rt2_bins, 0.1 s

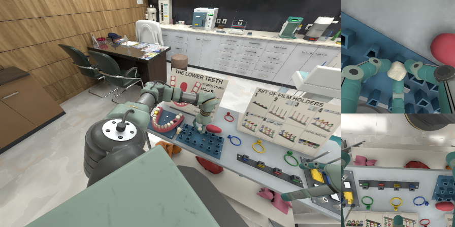R 436 -120 255, 0 0 -100, 0 100 0, 142, tips 0 -82 147, 71 41 147, -71 41 147. L 492 320 34, 0 0 -100, 100 -6 0, 23, tips 0 19 146, 17 -10 146, -17 -10 147. Base. Head 54 46. Camera 74 67 646, 40 57 -72, 81 -58 0

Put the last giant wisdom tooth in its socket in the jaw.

0 128 128 128 128 128 128 0 128 128 128 128 128 128 128 128 128 128 128 135 128 128 128 241 128 128 128 128 128 128 128 128 128 128 128 128 128 128
